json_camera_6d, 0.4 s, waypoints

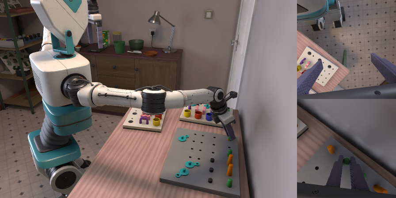R 386 172 1133, 44 74 51, 25 44 -86, 18. L -304 -318 1392, 0 89 45, -56 -37 74, 128. Camera 1555, 0 -89 -45
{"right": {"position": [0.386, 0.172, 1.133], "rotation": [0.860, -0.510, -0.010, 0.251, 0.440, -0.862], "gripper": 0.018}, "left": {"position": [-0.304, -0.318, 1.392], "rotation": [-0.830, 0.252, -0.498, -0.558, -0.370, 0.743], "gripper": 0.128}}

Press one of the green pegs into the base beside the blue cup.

{"right": {"position": [0.339, 0.110, 1.168], "rotation": [0.839, -0.541, 0.061, 0.335, 0.424, -0.842], "gripper": 0.000}, "left": {"position": [-0.304, -0.318, 1.392], "rotation": [-0.829, 0.253, -0.499, -0.559, -0.369, 0.742], "gripper": 0.128}}
